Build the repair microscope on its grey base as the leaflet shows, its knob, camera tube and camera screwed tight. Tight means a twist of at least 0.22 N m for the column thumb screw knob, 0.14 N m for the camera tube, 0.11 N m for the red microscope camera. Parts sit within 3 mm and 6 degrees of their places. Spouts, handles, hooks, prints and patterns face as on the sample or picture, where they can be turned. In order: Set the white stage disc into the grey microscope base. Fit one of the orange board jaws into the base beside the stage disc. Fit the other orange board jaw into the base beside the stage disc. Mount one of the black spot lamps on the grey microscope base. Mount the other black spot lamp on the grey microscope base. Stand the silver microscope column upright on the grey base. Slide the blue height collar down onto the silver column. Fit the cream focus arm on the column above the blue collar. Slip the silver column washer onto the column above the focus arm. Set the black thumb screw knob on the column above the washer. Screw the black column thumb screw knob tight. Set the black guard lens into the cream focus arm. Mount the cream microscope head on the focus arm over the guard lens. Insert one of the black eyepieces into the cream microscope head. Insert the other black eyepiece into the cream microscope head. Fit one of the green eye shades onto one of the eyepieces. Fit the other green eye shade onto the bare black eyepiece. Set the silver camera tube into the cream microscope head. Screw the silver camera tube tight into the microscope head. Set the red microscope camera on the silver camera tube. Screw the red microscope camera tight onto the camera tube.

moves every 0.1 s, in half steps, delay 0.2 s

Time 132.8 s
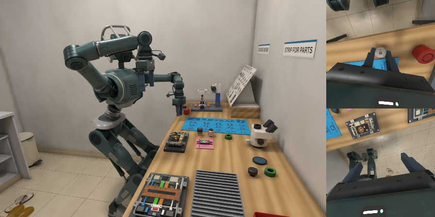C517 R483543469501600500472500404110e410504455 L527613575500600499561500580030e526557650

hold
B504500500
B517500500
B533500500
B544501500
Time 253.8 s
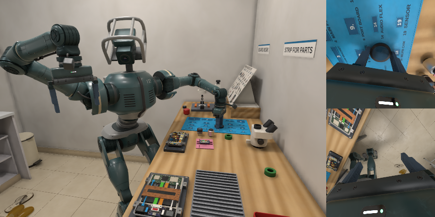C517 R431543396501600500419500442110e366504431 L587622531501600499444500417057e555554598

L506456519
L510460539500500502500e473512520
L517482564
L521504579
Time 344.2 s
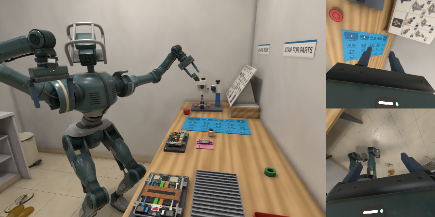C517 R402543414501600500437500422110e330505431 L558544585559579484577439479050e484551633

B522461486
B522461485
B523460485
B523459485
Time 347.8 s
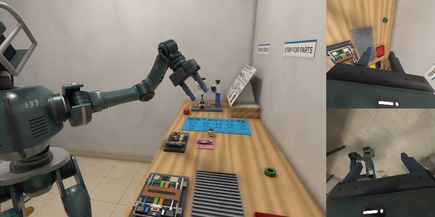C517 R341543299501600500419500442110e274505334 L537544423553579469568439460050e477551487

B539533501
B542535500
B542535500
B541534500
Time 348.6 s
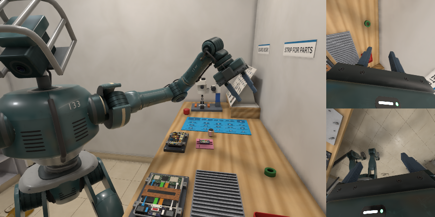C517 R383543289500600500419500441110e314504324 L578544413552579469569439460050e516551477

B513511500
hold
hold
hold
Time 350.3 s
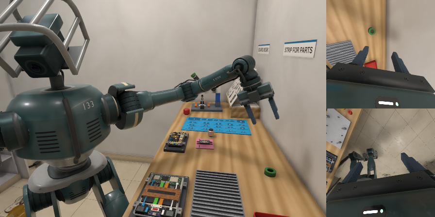C517 R393543287501600500419500441110e327505321 L593569410534592480578461450067e530550473

L524602497515506523500
L522600497515506523500e527486441
L522594497515504523500
L516570499512502516500
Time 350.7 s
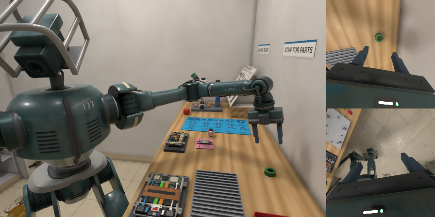C517 R393543287501600500419500441110e327505321 L598592410516598490581482444067e534548465

L510546498506502511500
L506524499503502505500
L504512499
L500506500500500502500
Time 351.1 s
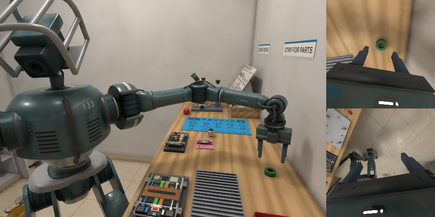C517 R393543287501600500419500441110e327504321 L602607409502600498581497442067e539547453

L500504500
hold
hold
hold
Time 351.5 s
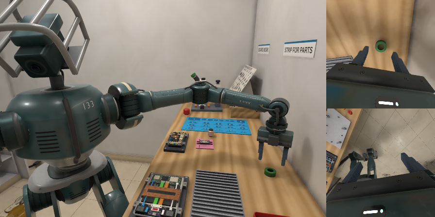C517 R393543287501600500419500441110e327504321 L602609409500600499581499441067e540547451

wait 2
L500498502
hold
L498500502
hold
L500500500
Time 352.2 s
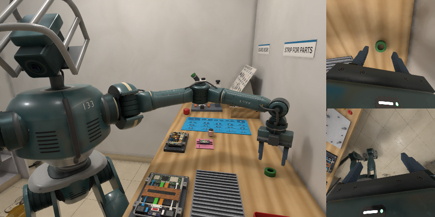C517 R393543287501600500419500441110e327504321 L602609409500600499581499441067e540547452

L500502498
L499520496502500500500
L499538496
L500548498
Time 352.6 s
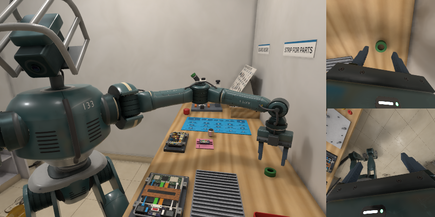C517 R393543287501600500419500441110e327504321 L602610409500600499581499441067e540548452

L500548500
L500538500
L500526500
L500514500
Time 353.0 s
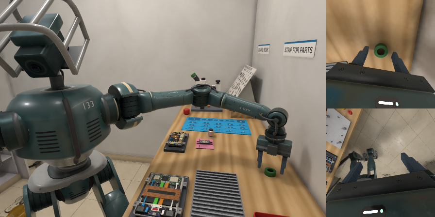C517 R393543287501600500419500441110e327504321 L602619409500600500581500441067e540550450

hold
hold
hold
L500500500500500498460
L500500500500500498460
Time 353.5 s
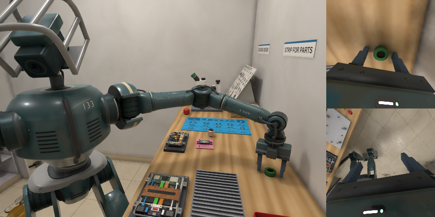C517 R393543287501600500419500441110e327504321 L602622409500600500581500441067e540551449

L500500500500500500460
L502500500500500500460
L500500500500500500460
L500500500500500500490
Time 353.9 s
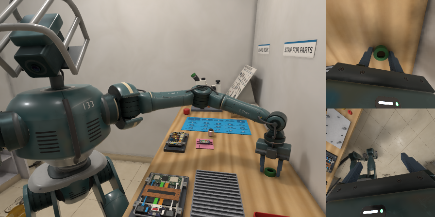C517 R393543287501600500419500441110e327504321 L602622409501600500581499441041e540551450

L500500500500500500490
L500500500500500500490
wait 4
L500482500
L502460500
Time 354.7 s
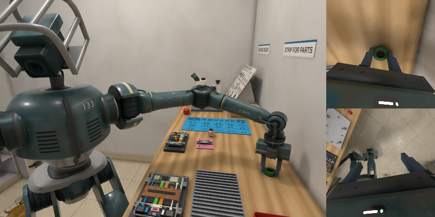C517 R393543287501600500419500441110e327504321 L602622409501600499581499441039e540551450

L500438500
L500426500
L500430500
L500446500
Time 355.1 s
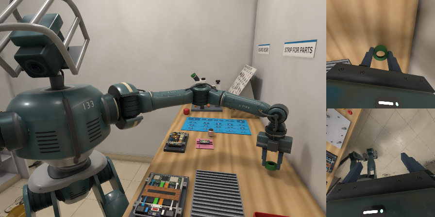C517 R393543287501600500419500441110e327504321 L602613409501600499581499441039e540549451

L500472500
hold
hold
hold
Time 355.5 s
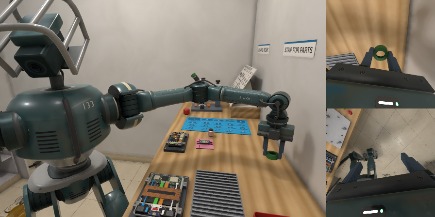C517 R393543287501600500419500441110e327504321 L602603409501600500581499441039e539547452

L500500500
B498498500
B493494500
B485487500
B477481500
B470475500
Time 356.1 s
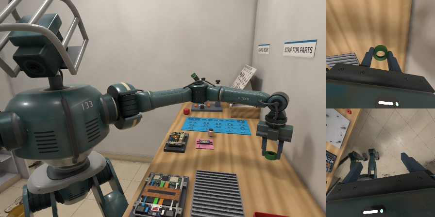C517 R391543287500600500419500441110e325504321 L600604409501600500581499441039e538547452

B465470500
B461467500
B459465500
B458464500
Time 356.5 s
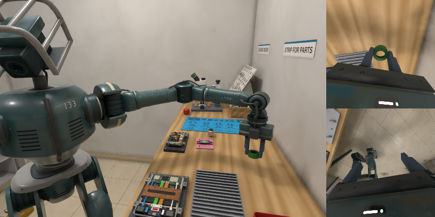C517 R374543291500600500419500441110e310504325 L583603414501600500581499441039e523547456

B459465500
B462468500
B467472499
B472476499
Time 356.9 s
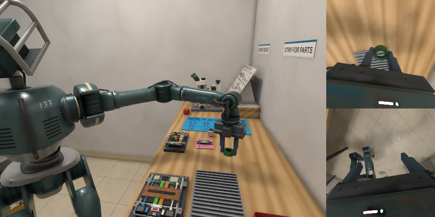C517 R351543297501600500419500441110e288504330 L561603419501600500581499441039e501547461

B479482500
B486488501
B494495500
B498500500
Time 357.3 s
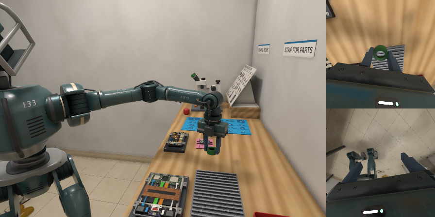C517 R337543300501600500419501441110e272504334 L546603422501600499581499441039e485547465

B498505502
B496508504
B493511505
B491514507
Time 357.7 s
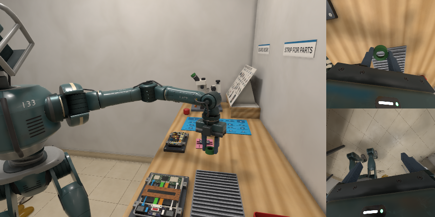C517 R337543301501600500419501441110e271505335 L546603424501600500581499441039e483547466

B490517508
B488520510
B486523511
B484526513
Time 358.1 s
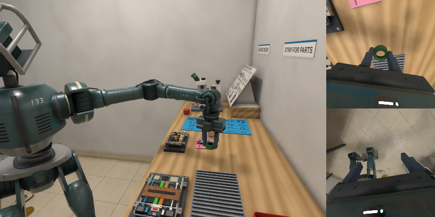C517 R342543308501600500420500439110e275504340 L549603435501600500582499443039e485547475

B483528514
B482530515
B481532515
B480535516
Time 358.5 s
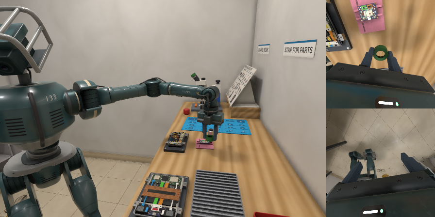C517 R352543319501600500423500436110e283504348 L553603454501600500584499446039e488547491

B478536518
B477537519
B477538519
B477540519
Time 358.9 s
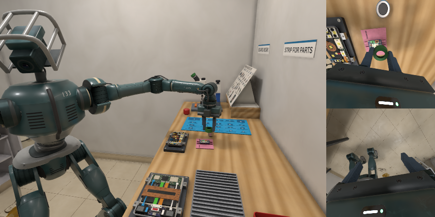C517 R363543335500600500426500433110e293504360 L558603480501600500587499451039e491547513

B476540519
B476540519
B476540519
B476540520
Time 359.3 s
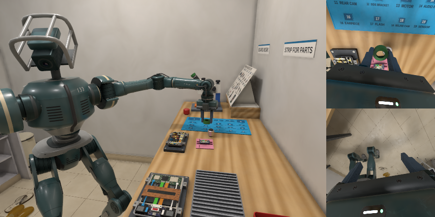C517 R376543354500600500430500429110e304504375 L561603509501600500590499456039e493547538

B476540519
B477539519
B478537518
B478536518
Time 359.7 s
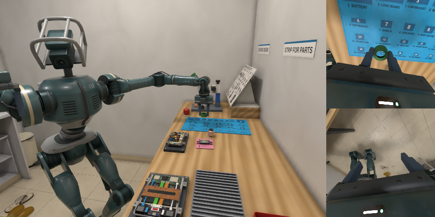C517 R387543373501600500434500425110e314504390 L563603539501600500592499461039e493547564

B479535517
B480533516
B482530515
B483528514
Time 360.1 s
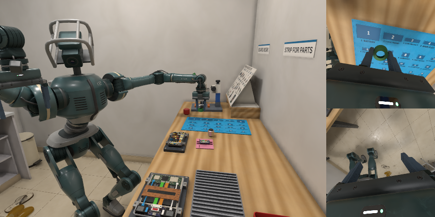C517 R396543391501600500438500421110e322504405 L564603566501600500594499466039e492547588

B485526512
B486524511
B488521510
B489518509
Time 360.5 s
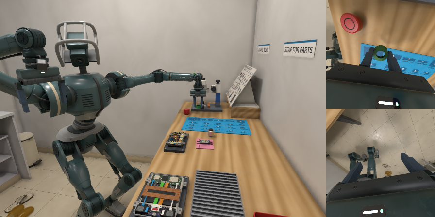C517 R402543406501600500441500419110e328504416 L563603587501600500595499469039e490547606

B491514507
B493511505
B496508504
B498505503
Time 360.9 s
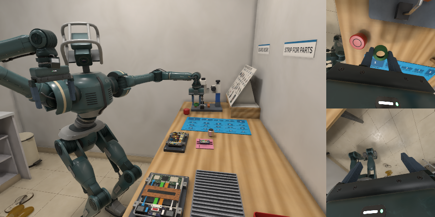C517 R405543414501600500443500418110e332504424 L562603599501600500596499472039e489547618

hold
hold
hold
hold
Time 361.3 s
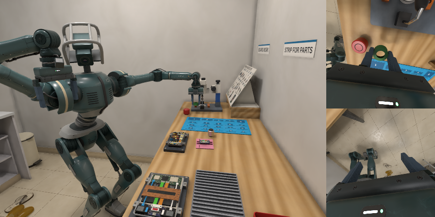C517 R407543416501600500444500417110e333504426 L562603602501600500596499472039e489547622

hold
L500478500499500496500
L502452500498498492500
L504422499498498488500
L504404499497498486500
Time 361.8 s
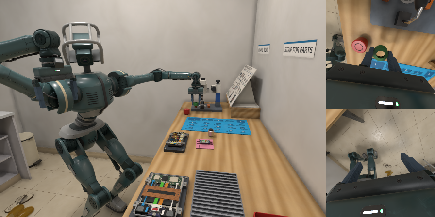C517 R407543416501600500444500417110e333504426 L562602602502600500596498472039e488546622

L504396499497498484500
L506394499496498482500
L506394499496498482500
L504394501496498482500
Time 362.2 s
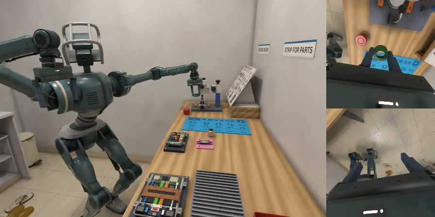C517 R407543416501600500444500417110e333504426 L563583602512599498596488474039e486543625

L505394503496498482500
L506394507496498482500
L504398520497498484500e496466493
L501406536497496484500
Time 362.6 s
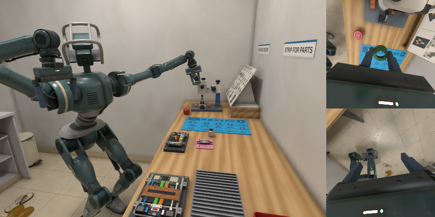C517 R407543416501600500444500417110e333504426 L564560603525597495594475476039e485539625

L499424562496496482500
L497448584496498482500
L496472599494498483500
L495486603494498483500
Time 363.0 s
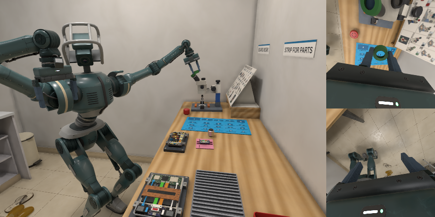C517 R407543416501600500444500417110e333505426 L564541610537593493590463479039e484534625

L495496605496498482500
L495504605496498482500
L497514601496498482500
L496524589497498484500
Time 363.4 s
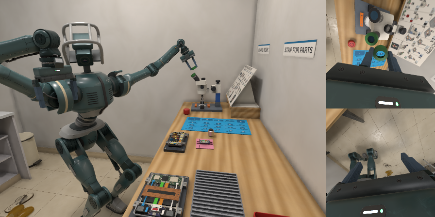C517 R407543416501600500444500417110e333505426 L562536632548587490585451481039e479537631

L498532558498498488500
L499532525498498492500
L501524506499498494500
L500514500
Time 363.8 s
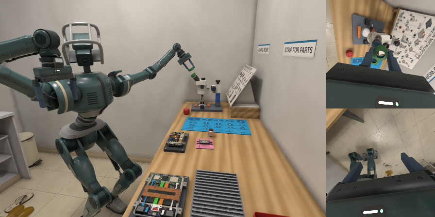C517 R407543416501600500444500417110e333505426 L561541649558581489579441484039e474543636

L500506500
L500504500
hold
hold
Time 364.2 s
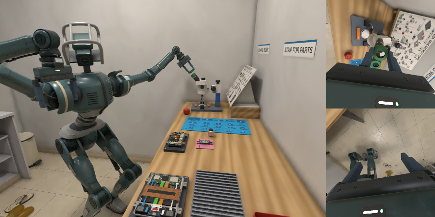C517 R407543416501600500444500417110e333505426 L561544650560579489578439485039e472547638

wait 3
L501508496500498500500
L505516493
L504514497500498500500
L502504500
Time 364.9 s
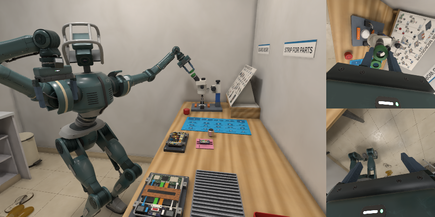C517 R407543416501600500444500417110e333505426 L562545650560579489578439485039e472548638

L502504500
L506506499
L506510501
L506508499
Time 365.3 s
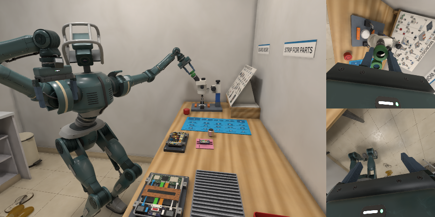C517 R407543416501600500444500417110e333505426 L562547649560579489578439486039e472549638

hold
hold
hold
hold
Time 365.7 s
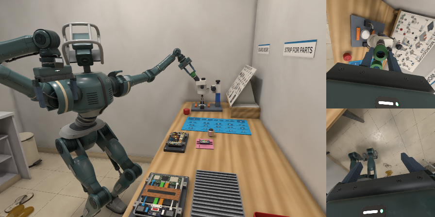C517 R407543416501600500444500417110e333505426 L563549649560579489578439486039e472549638

hold
L502500500
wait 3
L504506499
L508510498
L510512498
L510514498
L510514498
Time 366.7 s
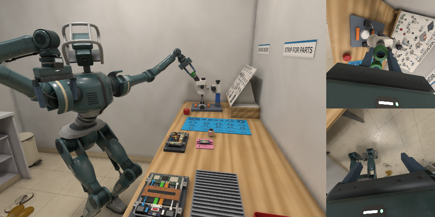C517 R406543416501600500444500417110e333505426 L564549649560579490578439486039e472549638

L510514498
L508512498
hold
hold
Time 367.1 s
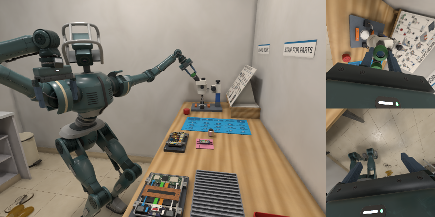C517 R406543416501600500444500417110e333504426 L565551649560579490578439486039e472549638

L504506499
L502502500500500500510
L502502500
L500500500
hold
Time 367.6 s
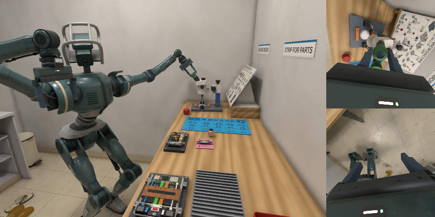C517 R407543416501600500444500417110e333505426 L565551649560579490578439486048e472549638

L498498500
hold
hold
hold
L490488502
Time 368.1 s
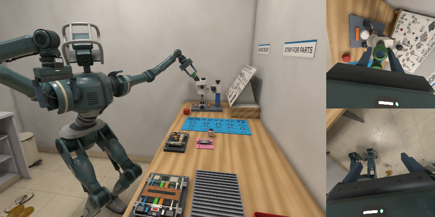C517 R407543416501600500444500417110e333505426 L565551649560579490578439486049e472549638

L480472504
L475450505
L477432505
L486420503
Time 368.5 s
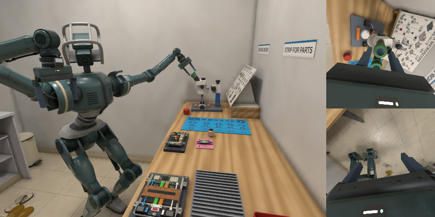C517 R407543416501600500444500417110e333505426 L562547650560579490578439486049e472549638

L494418499500498502500
L500434498e517436474
L500454500
L500476502
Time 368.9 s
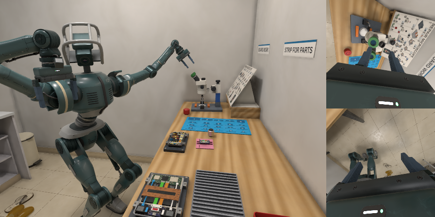C517 R407543416501600500444500417110e333504426 L560530650560579490578439486049e476540634

hold
hold
hold
B501500500
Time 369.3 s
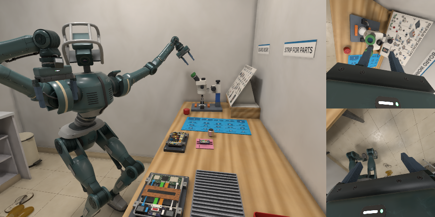C517 R407543416501600500444500417110e333504426 L560526650560580490578439486049e477533632

B508503500
B520507500
B535513500
B547517500
B555520500
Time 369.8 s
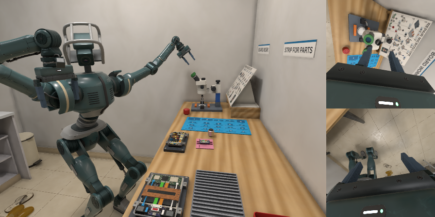C517 R410543415501600500444501417110e337504425 L563526649560579490578439486049e480533631

B557520500
L500500500 B554519500
B546517500
B535513500
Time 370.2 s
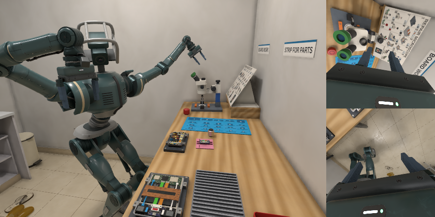C517 R433543410501600500444500417110e359504419 L586526643560580490578439486049e503533625

B522508500
hold
hold
hold
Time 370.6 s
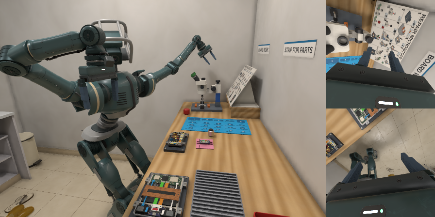C517 R449543406500600500444500417110e375504415 L602527639560580490579440486049e519533621

hold
hold
hold
L494512481500500502514
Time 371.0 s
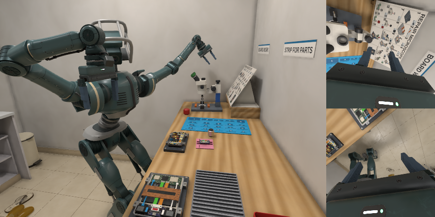C517 R449543406501600500444500417110e375504415 L602526639560580490578439486049e519533621

L491526459501500506500
L485542436502502510500
L479550419502502512500
L477554411502502512500
